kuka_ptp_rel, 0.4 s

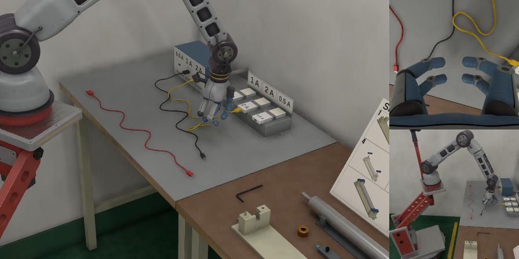R joints 42 51 100 6 31 -45, 642 -365 78, 1 7 -100, 100 -4 1, 28, tips 18 -22 131, 18 22 130, -18 22 130, -18 -22 130. Torso joints 527. Base. Camera -879 -1163 1096, 74 42 -52, 51 -86 2

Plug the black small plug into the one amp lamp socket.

PTP_REL {A1 3.64, A2 -0.30, A3 7.90, A4 1.93, A5 -9.20, A6 22.89}
GRIP(27.9)
